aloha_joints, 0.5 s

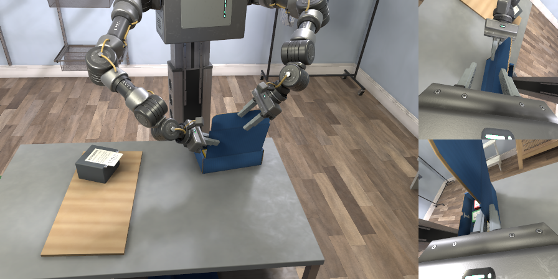R joints 64 32 -89 71 -39 39 50, 547 -96 168, -13 88 -46, 97 1 -25, 7. L joints 94 7 -117 59 -36 47 75, 611 -19 281, -23 -61 -76, -97 5 25, 51. Torso joints 799. Base. Camera 1484 -459 876, -77 28 -57, 32 95 4
[1.636, 0.116, -2.045, 1.027, -0.625, 0.826, 1.306, 0.47, 1.108, 0.565, -1.549, 1.239, -0.683, 0.676, 0.873, 0.06, 0.799, 0.000, 0.000, 0.000]

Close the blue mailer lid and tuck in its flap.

[1.628, 0.123, -2.085, 1.265, -0.637, 0.610, 1.384, 0.47, 1.109, 0.562, -1.548, 1.233, -0.683, 0.674, 0.877, 0.00, 0.798, 0.000, 0.000, 0.000]
